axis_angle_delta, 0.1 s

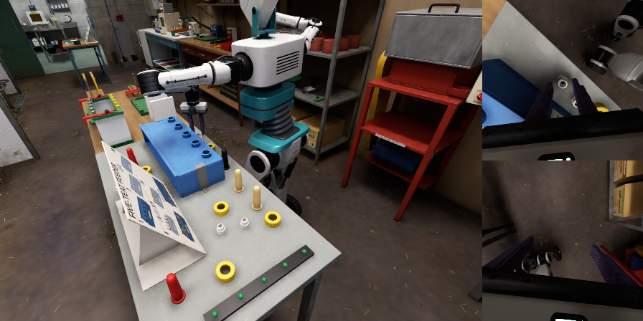R 400 -440 275, 0 0 -100, -50 -87 0, 128. L 304 273 39, 0 0 -100, -79 -61 0, 42. Base. Camera -678 923 643, 58 -58 -57, -72 -69 -4

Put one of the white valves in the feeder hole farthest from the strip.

right position: 0.0 0.0 0.0
left position: -0.1 -0.1 -1.2
base: 0.0 0.0 0.0
